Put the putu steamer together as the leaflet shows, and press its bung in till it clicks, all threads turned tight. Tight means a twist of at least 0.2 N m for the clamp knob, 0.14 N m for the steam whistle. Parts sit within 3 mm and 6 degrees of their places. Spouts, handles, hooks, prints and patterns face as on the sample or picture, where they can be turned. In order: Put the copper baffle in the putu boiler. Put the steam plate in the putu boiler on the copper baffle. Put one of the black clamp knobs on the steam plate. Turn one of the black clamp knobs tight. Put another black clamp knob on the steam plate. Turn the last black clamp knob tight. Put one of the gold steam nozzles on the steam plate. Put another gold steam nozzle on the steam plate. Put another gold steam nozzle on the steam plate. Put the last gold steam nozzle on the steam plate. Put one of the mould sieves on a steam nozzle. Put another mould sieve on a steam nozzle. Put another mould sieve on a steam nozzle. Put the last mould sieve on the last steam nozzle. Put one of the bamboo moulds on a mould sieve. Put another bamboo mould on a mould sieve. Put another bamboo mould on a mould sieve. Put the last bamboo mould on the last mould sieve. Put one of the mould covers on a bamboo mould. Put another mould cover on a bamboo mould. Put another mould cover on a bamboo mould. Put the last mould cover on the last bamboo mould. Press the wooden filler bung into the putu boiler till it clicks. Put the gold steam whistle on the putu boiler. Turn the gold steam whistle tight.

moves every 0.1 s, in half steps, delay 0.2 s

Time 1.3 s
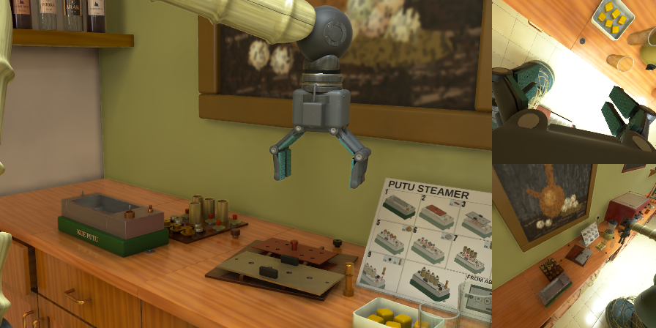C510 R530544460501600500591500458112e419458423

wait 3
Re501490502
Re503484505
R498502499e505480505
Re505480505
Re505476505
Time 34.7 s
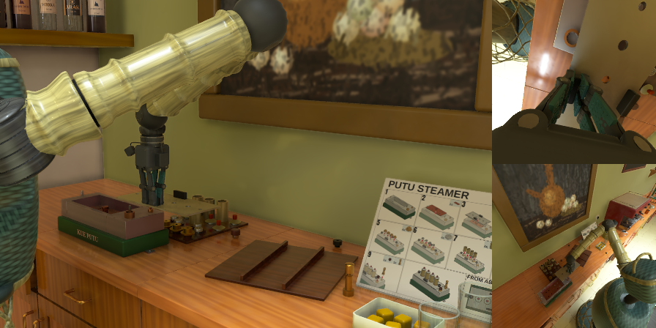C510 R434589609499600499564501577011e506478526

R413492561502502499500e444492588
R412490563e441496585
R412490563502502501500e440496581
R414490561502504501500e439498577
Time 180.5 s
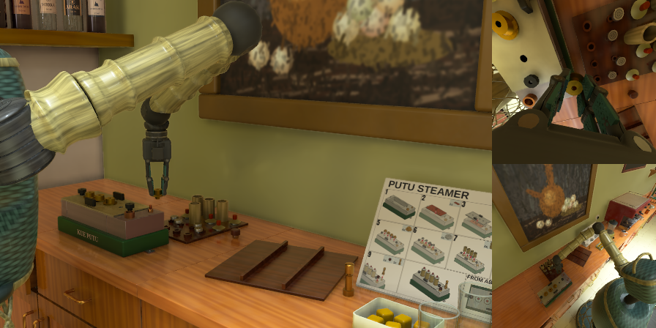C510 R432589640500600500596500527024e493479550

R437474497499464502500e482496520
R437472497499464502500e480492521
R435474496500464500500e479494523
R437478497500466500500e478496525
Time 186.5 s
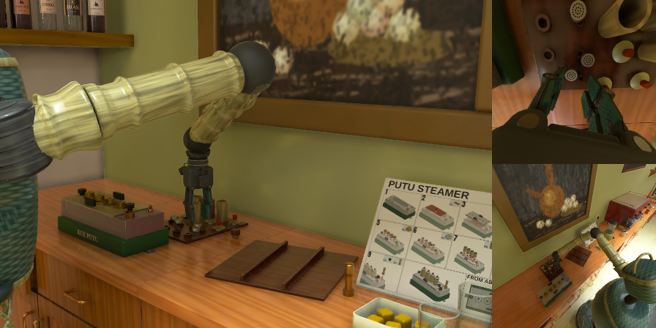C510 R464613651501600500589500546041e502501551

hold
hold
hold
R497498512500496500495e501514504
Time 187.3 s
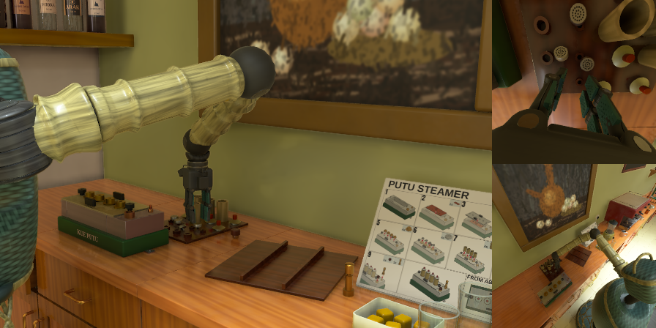C510 R463614654500600500587500549036e501504553

R494500529500486500500
R498498514
hold
hold
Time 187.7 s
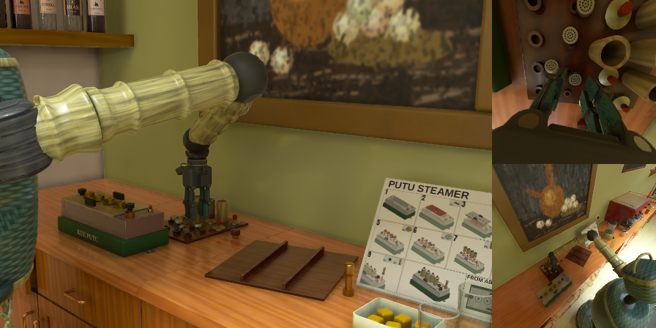C510 R462614663500600500580500560036e498507559

hold
R501508498
R501518498
R500526500
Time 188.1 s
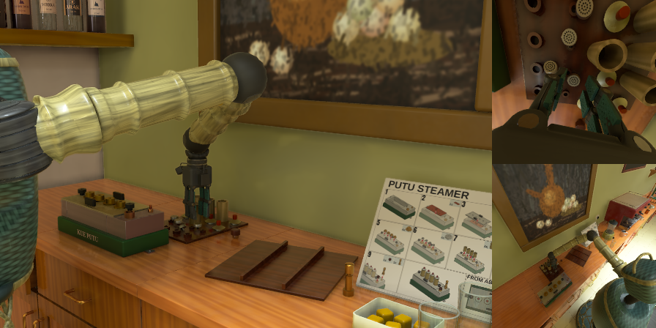C510 R462614663500600500579500561036e497507560

R500528500e504522501
R498524499e504522501
R501518498e501514502
R500508500e499504502
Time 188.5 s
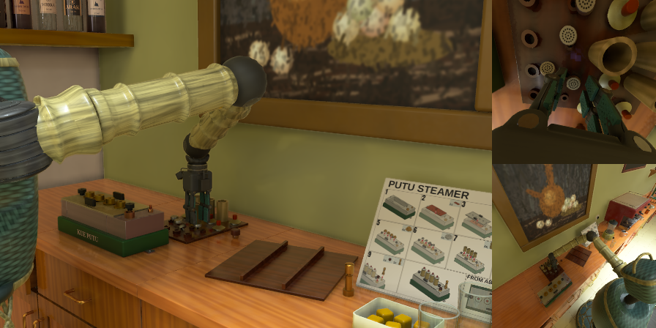C510 R462619663500600500579500561036e497510561

hold
hold
R500500500500500500484
hold
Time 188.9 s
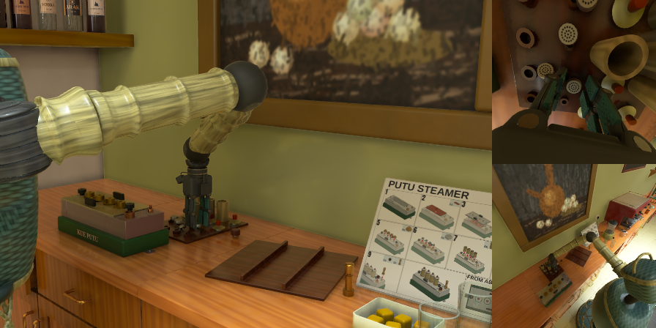C510 R462622663500600500579500561036e498511561

hold
hold
hold
R500500500500500500495
hold
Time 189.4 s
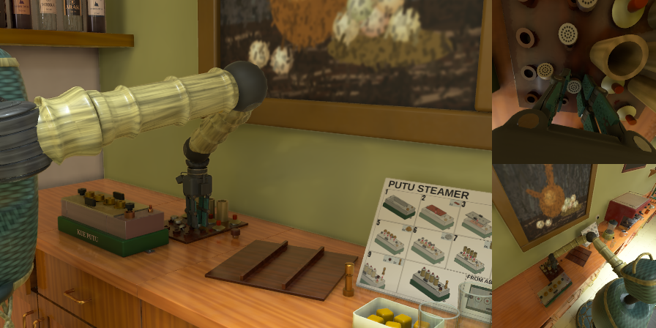C510 R462622663500600500579500561024e498512561

hold
R500488500
R498472499
R494452500500498500500
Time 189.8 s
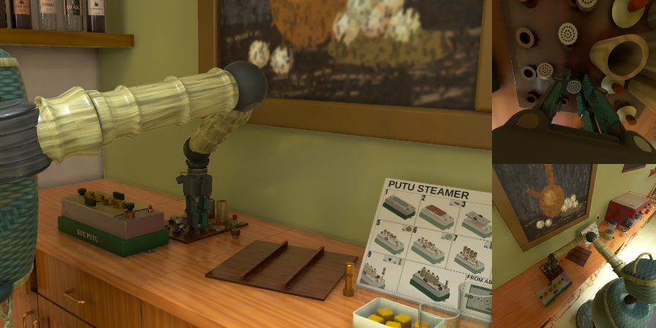C510 R462622663500600500579500561024e498512561

R484436500
R456434502500496500500e490462499
R428438505500494500500e483468510
R410450504498494499500
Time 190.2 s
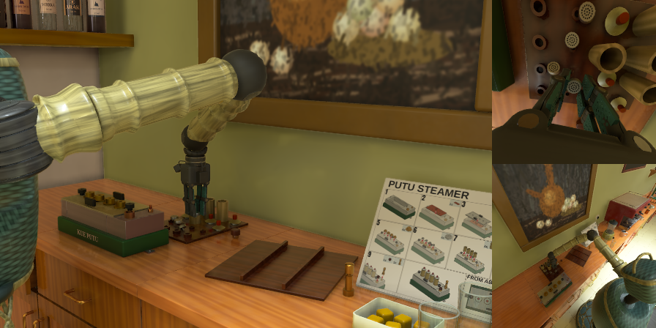C510 R459610663500600501579500562024e497505559

R405458505500496500500
R399464505499496502500e464474532
R401464506499494502500e464478532
R401466504499494502500e462478533
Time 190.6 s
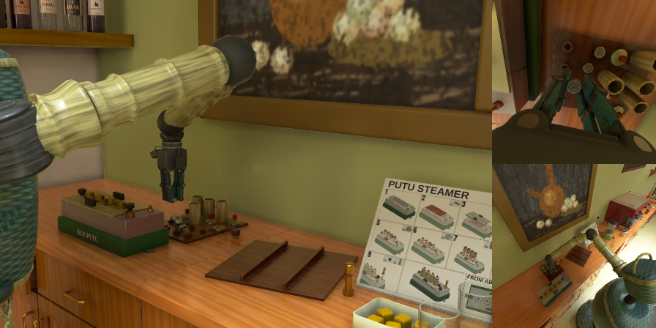C510 R442601663501600501576499565024e491497564

R401464506500494500500e460478532
R401464504500494500500e455476533
R401464504500494500500e453478535
R401464506499496502500e451480534
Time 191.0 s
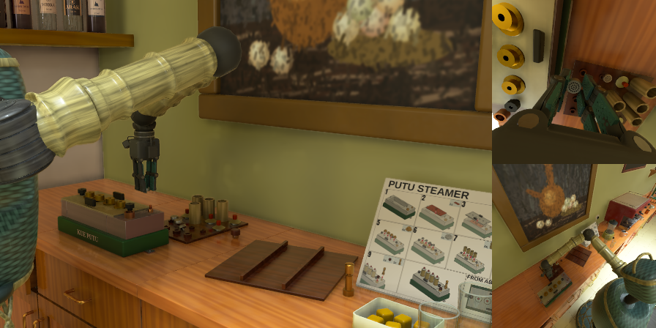C510 R418592664500600500573500568024e483492571

R401464506499496502500e449480534
R401464504500494500500e447480533
R403464504500494500500e447482533
R407466505500494500500e446484531
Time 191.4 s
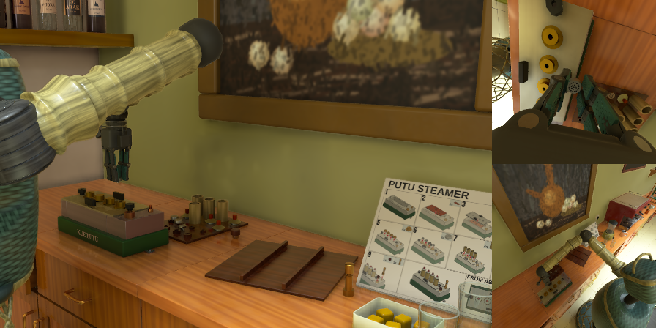C510 R396585665500600500571500571024e471487578

R416474504e451488528
R441494502499498502500e465498521
R468510502499498502500e482506514
R488520499e493510509
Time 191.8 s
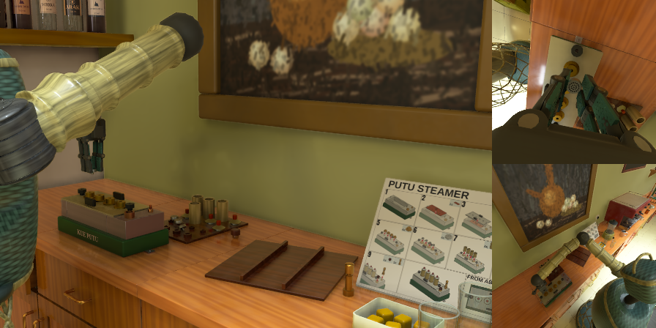C510 R377578665500600500568500573024e459483585

R498518499e498508506
R500514500e501508502
R500512500e501506502
R500508500e499504502
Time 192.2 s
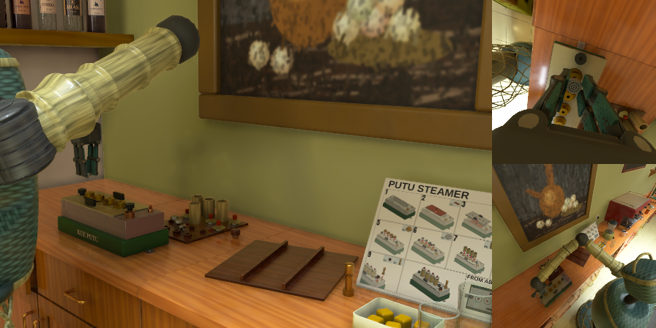C510 R374582665500600500568500574024e457484587

R500504500e500502500
hold
hold
R505512497
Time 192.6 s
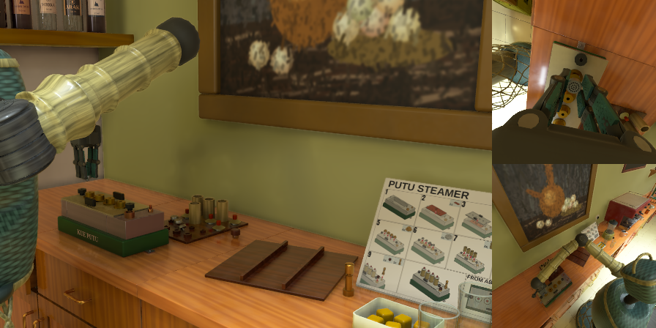C510 R374584665500600500568500574024e457486587

R507524496
R510530494
R507528496
R502524499e505514504
